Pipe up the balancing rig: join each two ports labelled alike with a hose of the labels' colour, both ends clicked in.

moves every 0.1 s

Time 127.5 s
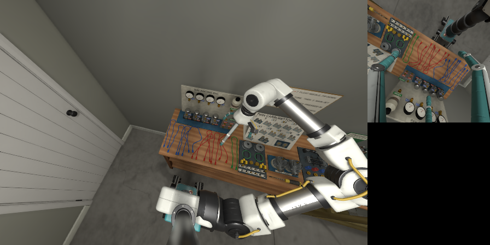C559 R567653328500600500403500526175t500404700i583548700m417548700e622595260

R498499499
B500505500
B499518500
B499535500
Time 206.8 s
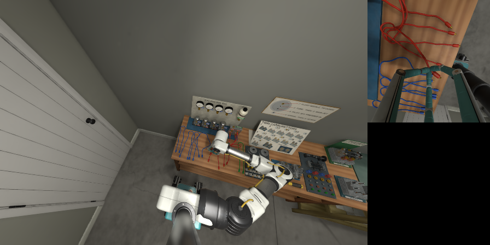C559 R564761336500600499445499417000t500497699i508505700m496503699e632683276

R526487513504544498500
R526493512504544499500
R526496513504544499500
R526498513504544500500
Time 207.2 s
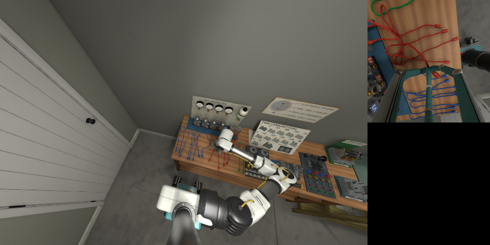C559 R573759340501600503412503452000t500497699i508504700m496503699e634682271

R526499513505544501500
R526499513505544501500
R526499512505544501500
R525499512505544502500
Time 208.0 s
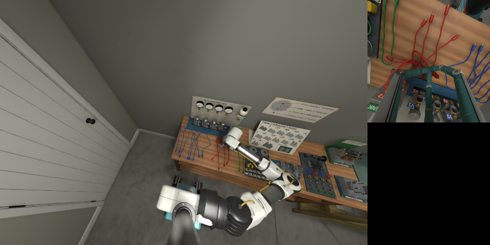C559 R590759350503599512411498545000t500497699i509504700m496503699e636683264

R532500516506544505500
R534501517506543505500
R535503518506543506500
R535504519505541506500
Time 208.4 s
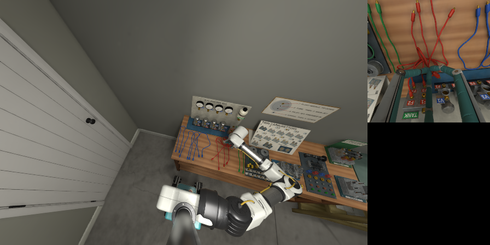C559 R602760356504599516442489581000t500497699i509504700m496503699e637684261

R533506520505538506500
R529508521505534505500
R523511522504528504500
R517513523504522503500
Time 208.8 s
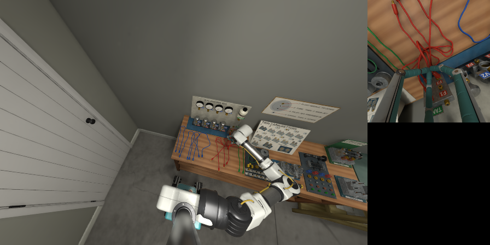C559 R611763363505598519475483595000t500497699i509504700m496503699e636686262

R512514521502516502500
R507514518502511501500
R504511514e495504509
R502507509501504500500
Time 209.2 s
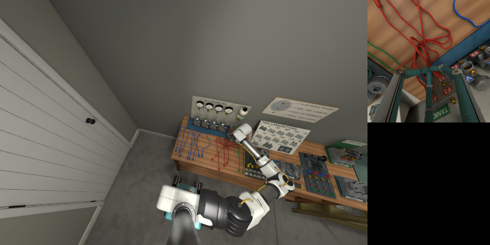C559 R614767368505598520487481597000t500497699i509504700m496503699e633689265

R500503505
hold
hold
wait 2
R501498501
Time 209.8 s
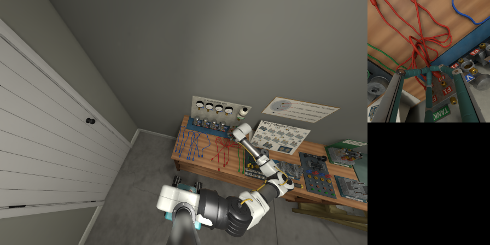C559 R614768370506598520489481597000t500497699i509504700m496503699e633689266

R504498503
R506497506
R507497508
R506498509
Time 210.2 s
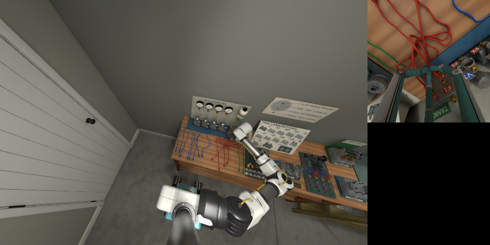C559 R616768371505598520489481598000t500497699i509504700m496503699e632689267

R504499507
R501501505
R501501503
R501502503
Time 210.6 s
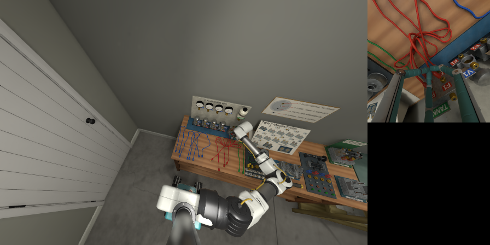C559 R617768373505598520489481597000t500497699i509504700m496503699e632689269

R501502502
R501502502
R500502502
R500502503
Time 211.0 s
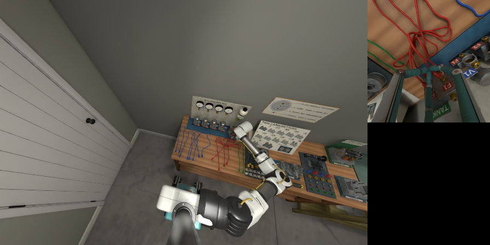C559 R618769374505598520489481598000t500497699i509504700m496503699e631690270

R499501504
R498498504
R497496504
R496494504t500526488m530482483
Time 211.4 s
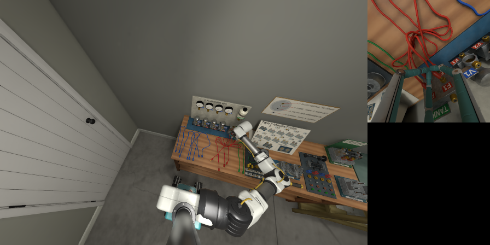C559 R618770375505598520489481598000t500496699i509503700m496503699e630690271

R495493505
R494492505
R494491506
R495492506
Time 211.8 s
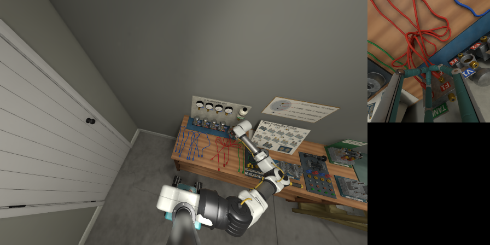C559 R617769376506598519489482598000t500495700i508502700m496502699e630690272

R496492506
R497494505
hold
hold
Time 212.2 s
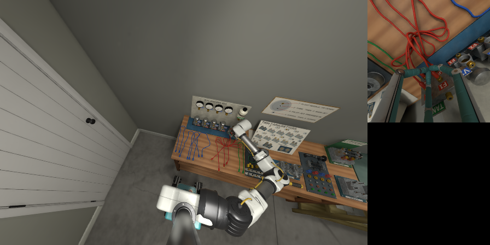C559 R616768377506598519489482598000t500495700i508502700m496501699e630690273

hold
R499496506t500529487i464482480m532483482
R499496508t500530486i462481479m533482481
R499496512
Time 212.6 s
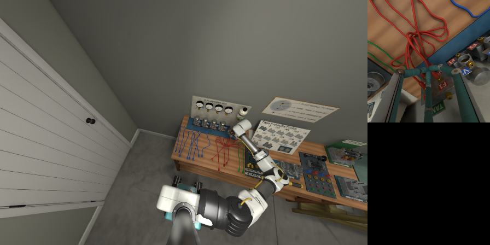C559 R616768377505598519489482598000t500495700i508502700m496501699e630690274

R499495515
R499494518
R500493520
R501493519m533484481
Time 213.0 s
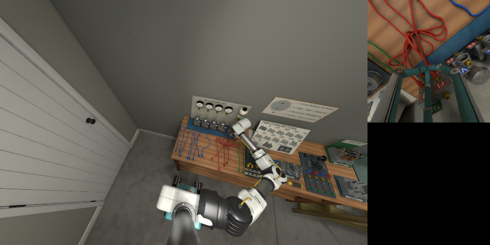C559 R616767380505598518489482598000t500492700i508499701m496498699e628690277

R501495517
hold
hold
hold
